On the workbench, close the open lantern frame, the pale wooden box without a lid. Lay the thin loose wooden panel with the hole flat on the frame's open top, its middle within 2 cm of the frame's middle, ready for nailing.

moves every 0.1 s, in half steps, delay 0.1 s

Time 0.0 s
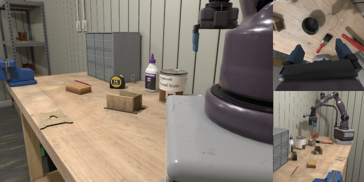C515 R554513403500600500599500488094e542424341

hold
R486500500
R462500499
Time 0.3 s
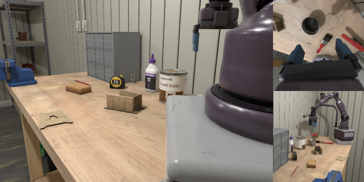C515 R554513403500600500599500487094e542424341

R432500499500496500500
R410502500500492500500
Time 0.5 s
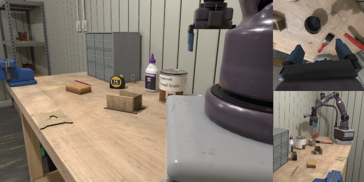C515 R549513403500600500599500488094e540424341

R390504500500486500500
R380508500500482500500
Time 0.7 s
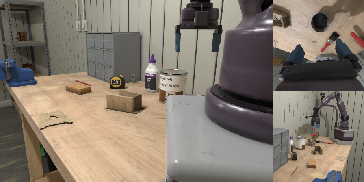C515 R538514403500600500600500491094e537423340

R374510498500478500500
R374512498500476500500
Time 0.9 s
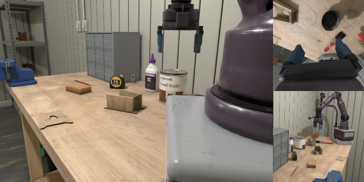C515 R522515403500600500600500501094e531424341

R374514498500474500500
R376518498500476502500
